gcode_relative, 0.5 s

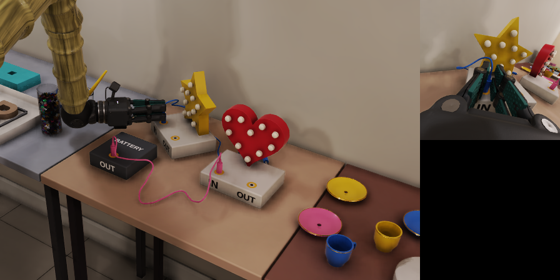R 883 -202 82, 57 -82 -2, -82 -57 0, 13. Camera -335 -832 819, 80 31 -52, 39 -92 5

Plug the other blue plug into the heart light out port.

G91 G1 X0.2 Y0.3 Z-0.9 A0.0 B0.0 C0.0 S34.1
